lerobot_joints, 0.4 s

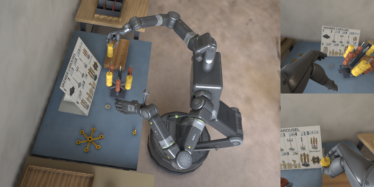R joints 96 55 -77 92 72 -50 75, 657 -225 203, 22 61 -77, 94 -34 0, 19, tips 14 23 124, 15 70 125, 7 43 65, -10 41 58, -21 40 53. L joints 49 68 -20 125 76 -63 71, 484 219 216, 12 -69 -72, -99 -17 0, 96, tips 15 12 123, 21 -106 124, 4 -106 125, -13 -107 122, -28 -104 102. Torso joints 184. Base. Camera 463 1163 1626, -3 -58 -81, -99 -11 11
{"right_j1.pos": 96.1, "right_j2.pos": 55.0, "right_j3.pos": -77.0, "right_j4.pos": 92.0, "right_j5.pos": 72.1, "right_j6.pos": -50.3, "right_j7.pos": 74.8, "right_grip.pos": 20, "right_thumb_x.pos": 14.5, "right_thumb_y.pos": 22.5, "right_thumb_z.pos": 124.2, "right_index_x.pos": 14.9, "right_index_y.pos": 69.5, "right_index_z.pos": 125.4, "right_middle_x.pos": 6.7, "right_middle_y.pos": 43.5, "right_middle_z.pos": 65.4, "right_ring_x.pos": -9.9, "right_ring_y.pos": 40.9, "right_ring_z.pos": 58.0, "right_little_x.pos": -21.4, "right_little_y.pos": 40.0, "right_little_z.pos": 52.7, "left_j1.pos": 49.0, "left_j2.pos": 68.2, "left_j3.pos": -20.1, "left_j4.pos": 125.2, "left_j5.pos": 76.2, "left_j6.pos": -63.2, "left_j7.pos": 71.2, "left_grip.pos": 100, "left_thumb_x.pos": 15.0, "left_thumb_y.pos": 12.0, "left_thumb_z.pos": 123.1, "left_index_x.pos": 21.1, "left_index_y.pos": -105.7, "left_index_z.pos": 124.2, "left_middle_x.pos": 4.0, "left_middle_y.pos": -106.2, "left_middle_z.pos": 125.3, "left_ring_x.pos": -12.6, "left_ring_y.pos": -106.9, "left_ring_z.pos": 121.5, "left_little_x.pos": -28.1, "left_little_y.pos": -104.4, "left_little_z.pos": 102.2, "t1.pos": 184.5, "forward.pos": 0.0, "left.pos": 0.0, "turn_left.pos": 0.0}

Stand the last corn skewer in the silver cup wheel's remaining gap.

{"right_j1.pos": 100.7, "right_j2.pos": 53.0, "right_j3.pos": -74.4, "right_j4.pos": 94.9, "right_j5.pos": 76.2, "right_j6.pos": -56.7, "right_j7.pos": 73.9, "right_grip.pos": 4, "right_thumb_x.pos": 15.3, "right_thumb_y.pos": 32.9, "right_thumb_z.pos": 122.4, "right_index_x.pos": 16.3, "right_index_y.pos": 58.7, "right_index_z.pos": 123.1, "right_middle_x.pos": 6.7, "right_middle_y.pos": 44.0, "right_middle_z.pos": 63.7, "right_ring_x.pos": -9.9, "right_ring_y.pos": 41.8, "right_ring_z.pos": 56.7, "right_little_x.pos": -21.3, "right_little_y.pos": 40.9, "right_little_z.pos": 51.8, "left_j1.pos": 48.8, "left_j2.pos": 68.2, "left_j3.pos": -20.2, "left_j4.pos": 125.1, "left_j5.pos": 76.1, "left_j6.pos": -63.1, "left_j7.pos": 71.1, "left_grip.pos": 100, "left_thumb_x.pos": 15.0, "left_thumb_y.pos": 11.9, "left_thumb_z.pos": 123.1, "left_index_x.pos": 21.1, "left_index_y.pos": -105.6, "left_index_z.pos": 124.2, "left_middle_x.pos": 4.0, "left_middle_y.pos": -106.2, "left_middle_z.pos": 125.3, "left_ring_x.pos": -12.6, "left_ring_y.pos": -106.9, "left_ring_z.pos": 121.5, "left_little_x.pos": -28.2, "left_little_y.pos": -104.4, "left_little_z.pos": 102.2, "t1.pos": 185.3, "forward.pos": 0.1, "left.pos": 0.0, "turn_left.pos": 0.0}
